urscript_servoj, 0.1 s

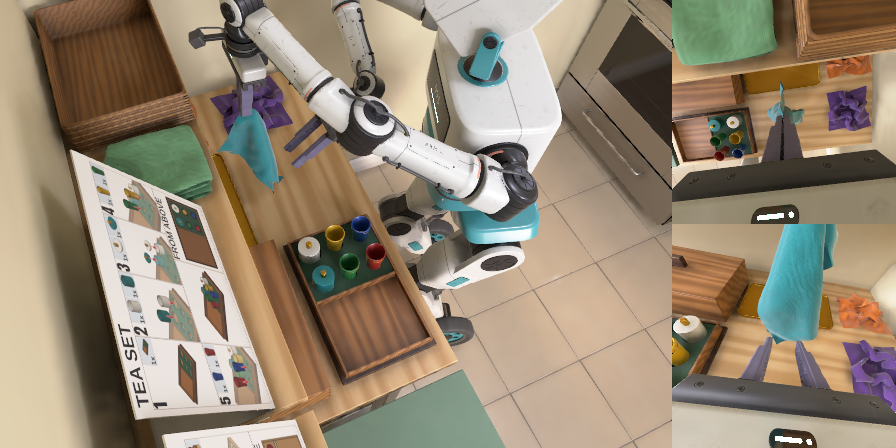R joints 98 33 -117 136 25 -72 102, 461 -50 128, 72 27 -64, 35 -94 0, 43. L joints 114 -10 -84 34 -83 107 -114, 557 -15 346, 10 3 -99, 35 -94 1, 2. Torso joints 288. Base. Camera 435 778 1230, -5 -49 -87, -100 6 3
servoj([1.7141, 0.5786, -2.0400, 2.3669, 0.4360, -1.2497, 1.7742]) # right
rq_move(170) # right
servoj([1.9856, -0.1715, -1.4721, 0.5869, -1.4507, 1.8719, -1.9982]) # left
rq_move(251) # left
set_torso([0.288])
set_base([0.000, 0.000, 0.0000])

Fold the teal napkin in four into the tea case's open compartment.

servoj([1.7184, 0.5831, -2.0412, 2.3671, 0.4422, -1.2416, 1.7665]) # right
rq_move(164) # right
rq_move(255) # left
set_base([0.000, 0.000, 0.0001])
